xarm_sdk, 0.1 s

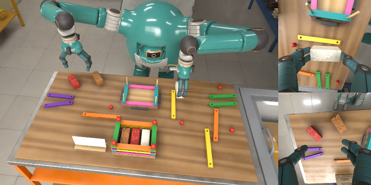R 445 -300 152, 0 0 -100, -12 99 0, 90, tips 0 -54 145, 12 53 147, -12 52 146. L 427 190 106, 1 0 -100, -98 -21 -1, 74, tips 0 48 145, 12 -43 147, -12 -43 146. Base. Camera 1143 159 839, -65 -15 -74, -23 97 0
right.set_servo_cartesian([444.7, -299.8, 152.4, 179.8, -0.1, -172.9])
right.set_gripper_position(604)
right.move_thumb(0.0, -54.0, 145.3)
right.move_index(11.5, 53.0, 146.6)
right.move_middle(-11.5, 52.3, 146.3)
left.set_servo_cartesian([427.2, 190.0, 106.1, -179.4, 0.0, -78.1])
left.set_gripper_position(499)
left.move_thumb(0.0, 48.4, 145.3)
left.move_index(11.5, -43.0, 146.6)
left.move_middle(-11.5, -42.5, 146.4)
base.move(0.0, 0.0, 0.0)

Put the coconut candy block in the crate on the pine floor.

right.set_servo_cartesian([445.0, -299.6, 152.1, 179.8, -0.1, -172.8])
right.move_thumb(0.0, -54.2, 145.3)
right.move_index(11.5, 52.7, 146.1)
right.move_middle(-11.5, 52.6, 146.1)
left.set_servo_cartesian([433.9, 128.7, 119.8, -179.4, 0.1, -80.6])
left.set_gripper_position(401)
left.move_thumb(0.0, 41.3, 145.3)
left.move_index(11.5, -38.9, 146.5)
left.move_middle(-11.5, -36.4, 145.9)
